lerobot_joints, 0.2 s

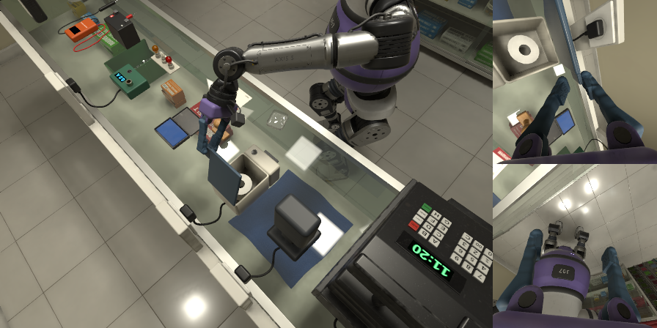R joints 121 7 -93 79 -60 97 -107, 445 15 247, 0 0 -100, 0 -100 0, 100. L joints -35 127 23 75 87 -64 -31, 573 638 199, 34 52 -78, 56 55 62, 21. Torso joints 203. Camera 422 1032 829, 7 -48 -88, -100 -3 -7
{"right_j1.pos": 121.0, "right_j2.pos": 7.3, "right_j3.pos": -93.2, "right_j4.pos": 78.8, "right_j5.pos": -59.8, "right_j6.pos": 96.6, "right_j7.pos": -107.5, "right_grip.pos": 100, "left_j1.pos": -35.3, "left_j2.pos": 126.8, "left_j3.pos": 23.3, "left_j4.pos": 75.2, "left_j5.pos": 87.0, "left_j6.pos": -64.5, "left_j7.pos": -30.6, "left_grip.pos": 21, "t1.pos": 202.6}

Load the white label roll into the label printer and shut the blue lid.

{"right_j1.pos": 121.1, "right_j2.pos": 7.2, "right_j3.pos": -93.2, "right_j4.pos": 78.8, "right_j5.pos": -59.8, "right_j6.pos": 96.6, "right_j7.pos": -107.5, "right_grip.pos": 100, "left_j1.pos": -28.7, "left_j2.pos": 124.5, "left_j3.pos": 17.4, "left_j4.pos": 88.2, "left_j5.pos": 78.4, "left_j6.pos": -63.4, "left_j7.pos": -19.0, "left_grip.pos": 21, "t1.pos": 202.3}
